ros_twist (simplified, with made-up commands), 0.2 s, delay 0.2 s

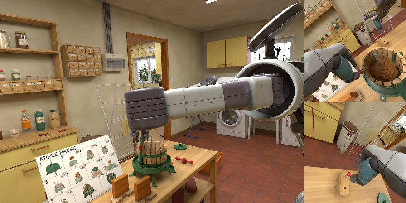R 934 99 144, 0 0 -100, 96 -27 0, 18, tips 21 31 153, 22 85 155, 9 54 93. L 658 365 253, 2 -1 -100, -100 -1 -2, 11, tips 22 -36 153, 23 -80 155, 9 -54 93. Camera -216 1003 628, 75 -65 -14, -66 -75 -5

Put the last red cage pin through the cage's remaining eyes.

right_twist: {linear: {x: -0.011, y: 0.029, z: -0.073}, angular: {x: -0.03, y: -0.03, z: 0.04}}
right_gripper: {position: 0.011}
right_thumb: {thumb_x: 0.003, thumb_y: 0.027, thumb_z: 0.000}
right_index: {index_x: 0.007, index_y: -0.025, index_z: 0.000}
right_middle: {middle_x: 0.000, middle_y: 0.000, middle_z: 0.000}
left_twist: {linear: {x: 0.000, y: 0.000, z: 0.000}, angular: {x: 0.00, y: 0.00, z: 0.00}}
left_gripper: {position: 0.011}
left_thumb: {thumb_x: 0.000, thumb_y: 0.000, thumb_z: 0.000}
left_index: {index_x: 0.000, index_y: 0.000, index_z: 0.000}
left_middle: {middle_x: 0.000, middle_y: 0.000, middle_z: 0.000}
